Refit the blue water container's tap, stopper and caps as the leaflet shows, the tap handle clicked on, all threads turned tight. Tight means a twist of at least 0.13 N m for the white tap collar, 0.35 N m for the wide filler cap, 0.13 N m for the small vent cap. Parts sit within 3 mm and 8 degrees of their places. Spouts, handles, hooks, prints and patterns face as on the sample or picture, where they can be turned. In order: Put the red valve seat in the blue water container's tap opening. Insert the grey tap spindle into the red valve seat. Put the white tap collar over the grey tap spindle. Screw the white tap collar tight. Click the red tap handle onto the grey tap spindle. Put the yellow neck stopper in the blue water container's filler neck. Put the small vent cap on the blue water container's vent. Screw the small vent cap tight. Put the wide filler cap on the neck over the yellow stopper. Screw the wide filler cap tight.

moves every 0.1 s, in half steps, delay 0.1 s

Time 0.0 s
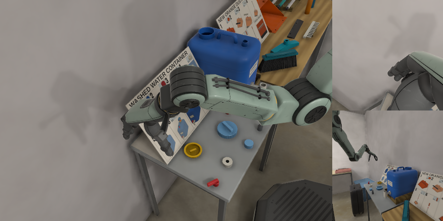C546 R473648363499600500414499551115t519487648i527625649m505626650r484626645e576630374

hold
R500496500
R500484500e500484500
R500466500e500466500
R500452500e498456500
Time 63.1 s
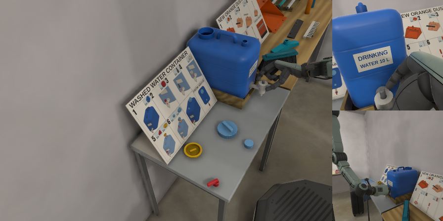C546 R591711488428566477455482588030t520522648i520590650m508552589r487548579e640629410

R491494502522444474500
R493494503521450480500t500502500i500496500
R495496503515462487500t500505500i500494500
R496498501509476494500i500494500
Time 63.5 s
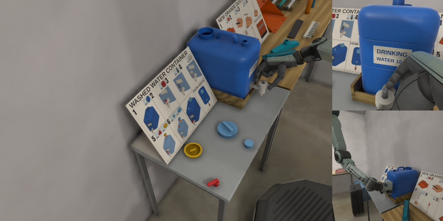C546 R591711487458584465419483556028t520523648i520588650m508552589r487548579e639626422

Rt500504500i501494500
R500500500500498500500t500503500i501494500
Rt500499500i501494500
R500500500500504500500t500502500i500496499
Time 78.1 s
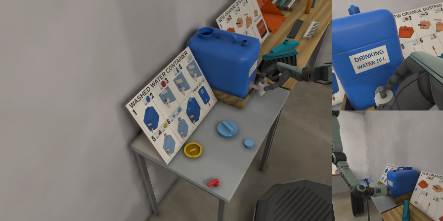C546 R592712487419558490475483595018t520529649i521580650m508553579r486550572e640629405

R498500491502548502500
R497500493502534502500m500501498r500501497
R498500498502520500500
hold
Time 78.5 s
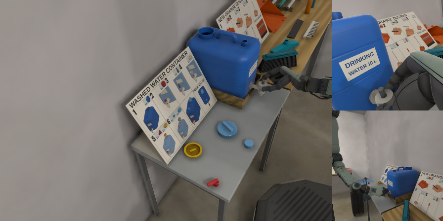C546 R592712486419556515507483598018t520530649i520581650m508553577r486551568e638630387

hold
Rt502522494i503480494r500501499
Rt501509498i501491498r500501500
Rt500499500i500501500r500500501
Rr500499501
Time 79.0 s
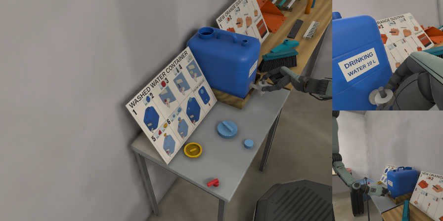C546 R592712486419557517509483598021t520527649i520582650m508554576r486551568e638630385

Rr500499500
Rt500500499i500501500
Rt500499500i500502500
Rt500495500i499506500m500499503r500499502
Rt500494500i499506500m500499507r500499506
Rt500496500m500500507r500499506
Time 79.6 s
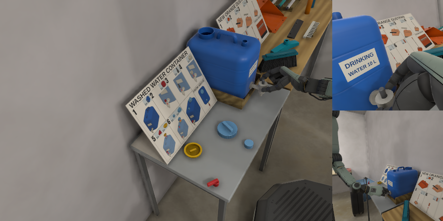C546 R592712486419557517508482598026t519524649i520587650m508553578r486550569e638630385

Rt500499500m500500507r500499507
Rm500500506r500499506
Rt500501500
R500500502500492500500
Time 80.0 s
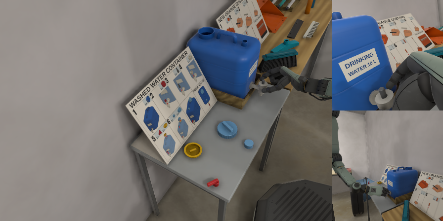C546 R592712486419557517508482598030t519522649i519590650m508552588r486549579e638630385

R499500504500480500500m500500501r500500501
R498498508500464498500
R500498512499448494500
R500498512500440488500
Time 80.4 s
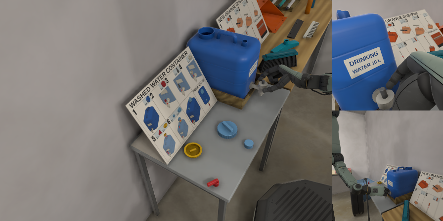C546 R591712487418557501489482598029t519522648i519590650m508552589r486549579e638630393

R498496510506440479500
R495494505512442472500
R493494503516442471500m499500501
R491494504522444472500
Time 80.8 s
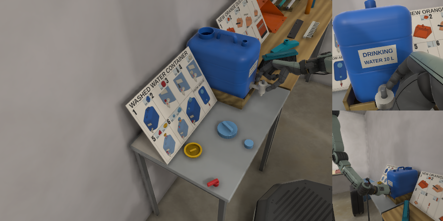C546 R591712487439573470440482578029t519522648i519590650m508552589r486549579e640628414

R491494504523444476500t500501500i500499500
R493496503518454483500t500504500i500495500
R496498501512470490500t500505500
R498498500507484497500i500495500
